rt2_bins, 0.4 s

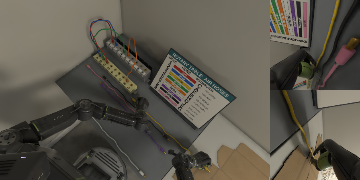R 469 -530 24, -14 -71 -69, 98 -19 0, 1, tips 17 36 123, 17 58 124, 7 45 63, -10 43 56, -22 42 51. L 567 -17 14, 14 72 -68, -98 19 0, 0, tips 15 -40 123, 16 -57 125, 6 -44 70, -10 -40 62, -21 -40 56. Base. Camera 241 -212 1034, 35 23 -91, 57 -82 1

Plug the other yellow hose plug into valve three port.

0 128 128 128 128 128 128 255 128 128 128 128 128 128 128 128 128 128 128 128 128 128 128 128 127 134 128 128 128 255 126 143 138 124 114 139 128 128 126 128 128 126 128 128 127 128 128 128
